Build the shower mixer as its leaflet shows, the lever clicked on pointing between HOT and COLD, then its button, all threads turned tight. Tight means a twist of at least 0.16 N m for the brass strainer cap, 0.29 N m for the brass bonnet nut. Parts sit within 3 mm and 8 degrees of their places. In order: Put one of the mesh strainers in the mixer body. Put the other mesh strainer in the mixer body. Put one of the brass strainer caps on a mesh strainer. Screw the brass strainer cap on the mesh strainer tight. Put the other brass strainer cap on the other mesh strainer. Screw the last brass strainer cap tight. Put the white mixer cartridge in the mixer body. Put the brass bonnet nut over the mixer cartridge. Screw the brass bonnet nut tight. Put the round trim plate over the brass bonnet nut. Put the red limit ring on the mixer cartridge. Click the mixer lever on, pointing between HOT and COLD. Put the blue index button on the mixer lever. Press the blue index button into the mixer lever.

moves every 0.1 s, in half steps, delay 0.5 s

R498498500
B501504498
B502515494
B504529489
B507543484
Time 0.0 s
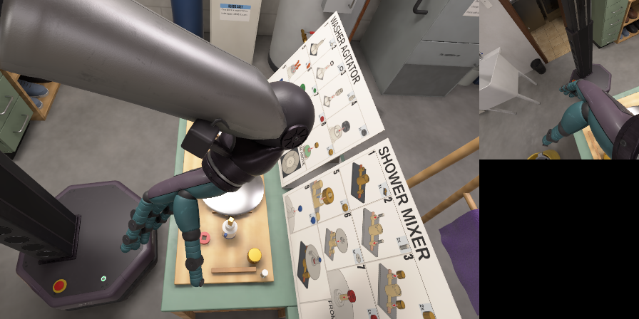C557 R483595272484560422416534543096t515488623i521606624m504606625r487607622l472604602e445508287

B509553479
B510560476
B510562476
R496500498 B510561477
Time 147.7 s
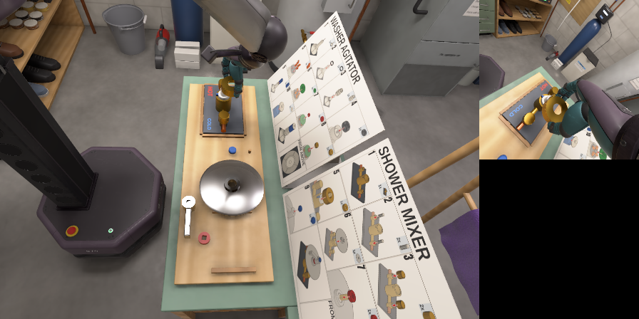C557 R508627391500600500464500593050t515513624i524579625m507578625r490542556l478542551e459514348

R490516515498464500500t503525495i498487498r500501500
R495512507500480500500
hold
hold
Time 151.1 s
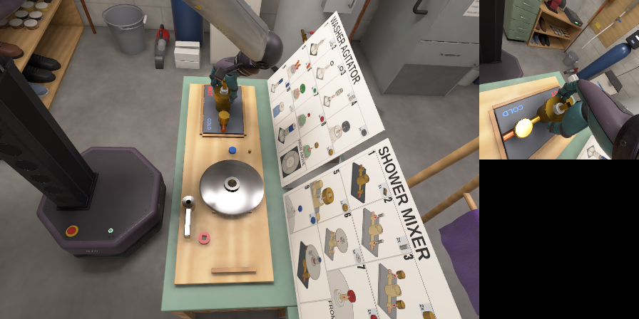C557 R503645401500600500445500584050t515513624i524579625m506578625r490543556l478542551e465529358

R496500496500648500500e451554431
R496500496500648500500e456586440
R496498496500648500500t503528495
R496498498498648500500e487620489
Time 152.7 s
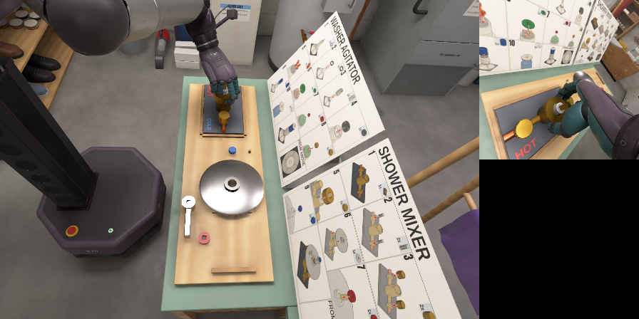C557 R503645400501600501554501416050t515513624i523578625m506577625r490543556l478542551e454560345

R502498504500646500500
R502498504500630500500
R502500502502608500500
R500500500502574500500
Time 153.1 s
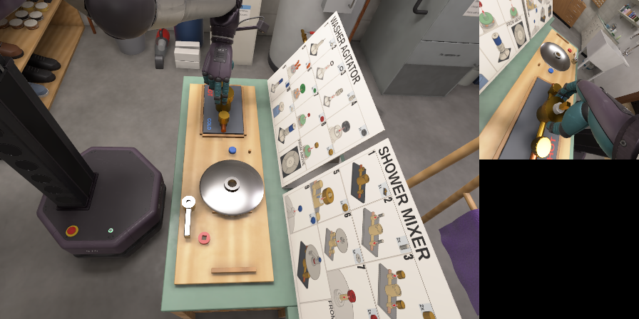C557 R502645400500600500478500402050t517513625i523579625m506577625r490543556l478542551e462559359

R500500500
hold
hold
hold
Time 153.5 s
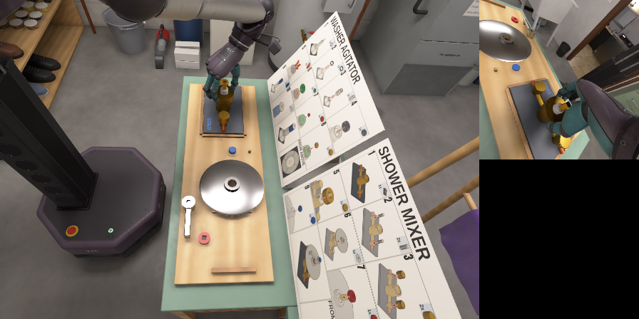C557 R502645401500600500417500445050t516513625i524579626m507578626r490543556l478542551e464558365

hold
Rt501521497i498489499m500491498
R498500500500498500500t500507499i499496499m500497499
Rt500499500i500501500m500501500
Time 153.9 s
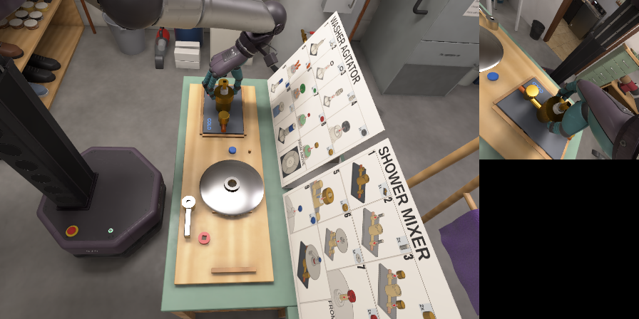C557 R503645401500600500404500474050t516514625i524579626m507578626r490543556l478542551e463560364

R498500500500496500500t500497500i500503500m500503500
R498498498500490500500t500495500i500505500m500505500
R500498498500482500500t499492500i500509500m500509500r500498503l500499504
R500496496500470500500t499495500i500505500m500507500r500499503l500499503
R500498496500454500500m500503500r500498506l501498506
R498498496500422498500t500501500i500499500r500500504l500500503
R498498498500390498500r500500504l500500503
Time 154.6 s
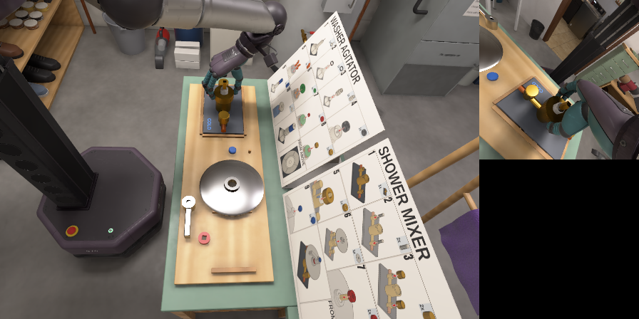C557 R503645401500600500404500473055t516511625i524581626m507580626r490543556l478542551e463560364

R498498498498366500500t500501500r500500502l500500502
R498496498498354500500r500500502
R498498498498350500500
R498498498498348500500r500500502l501500501
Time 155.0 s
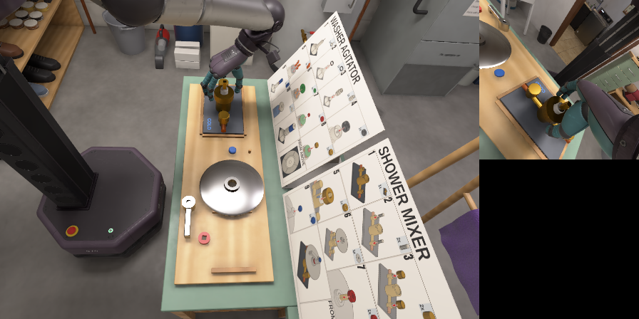C557 R503645401500600500408500461068t515505625i524588626m507588626r490542560l478540555e464559365

R496498498498348500500r500499501e498434464
R496498498498348500500r500499501
R494498499500348502500l500499501
R496498498500348500500e480420442
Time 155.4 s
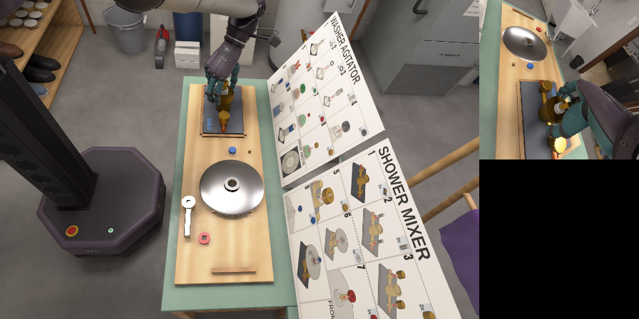C557 R503645401501600500448501414067t515506625i524588626m507588626r490541564l478540558e466552365

R494498499500348500500e474422438
R494498501500348500500e467426435
R494498501500348500500
R496498500500346500500e457440432
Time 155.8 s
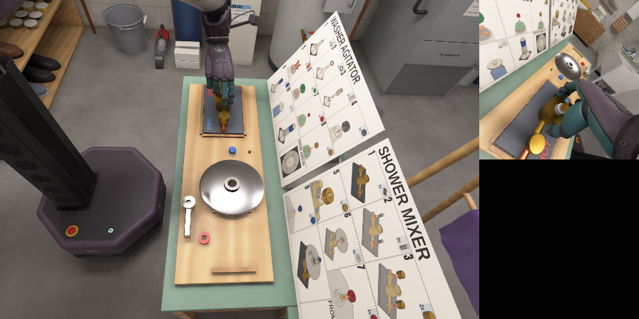C557 R503645400501600500526500403067t515506625i524588626m507588626r490541566l479540559e466542361

R496498500500346500500
R494498499500346500500
R494500497500348500500
R495500492500348500500
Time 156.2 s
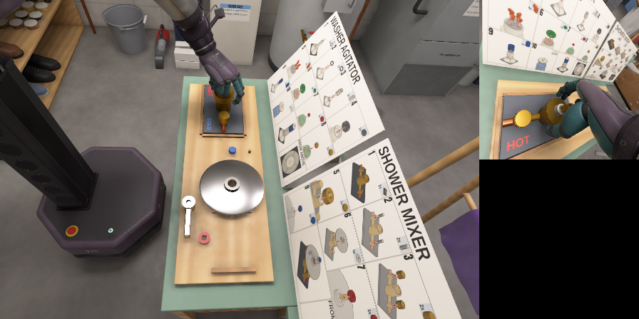C557 R504645400500600500588500452067t515506625i524588626m507588626r490540566l479539560e463529352

R497500492500348500500e473548457
R499500490500348502500
R501498492500348502500
R502496496502352502500
